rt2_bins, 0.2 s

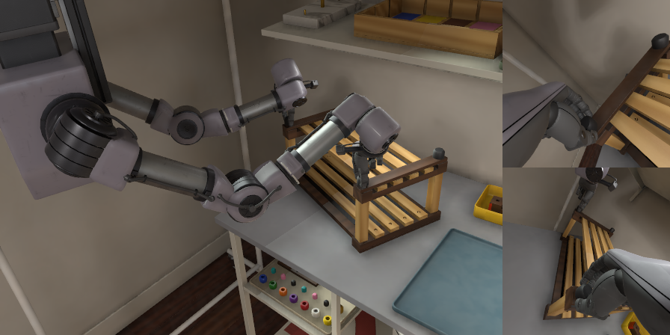R 647 -204 234, 1 0 -100, 43 90 0, 25, tips 15 26 124, 22 65 126, 5 67 126, -11 40 66, -27 37 59. L 656 194 233, 1 0 -100, -31 -95 0, 24, tips 15 -27 125, 22 -65 126, 5 -67 126, -11 -40 66, -27 -38 59. Base. Camera 48 -1013 924, 30 79 -54, 90 -41 -11

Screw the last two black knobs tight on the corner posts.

0 128 128 128 128 129 124 235 128 135 126 128 124 127 128 124 126 128 128 126 128 128 126 128 128 129 128 128 123 237 129 118 125 128 132 127 128 133 126 128 128 126 128 128 126 128 128 128
